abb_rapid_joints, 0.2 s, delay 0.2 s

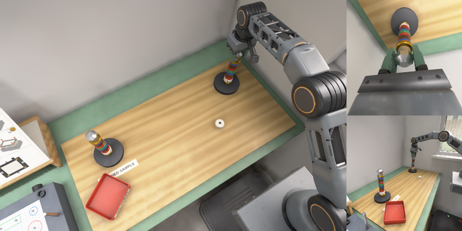R joints 12 51 53 0 76 -6, 646 -129 1024, 0 0 -100, 10 99 0, 39. Torso joints 524. Base. Camera 264 374 1717, 37 -20 -91, -50 -86 -1
MoveAbsJ [12.3,50.8,53.1,-0.2,76.1,-6.5], vmax, fine, tool0;
g_MoveTo 38.7;
Set_torso [523.5];
Set_base [0.0,0.0,0.0];

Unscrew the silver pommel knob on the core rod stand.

MoveAbsJ [12.5,50.8,52.9,0.3,76.5,-59.0], vmax, fine, tool0;
g_MoveTo 32.9;
Set_base [0.1,0.0,0.0];
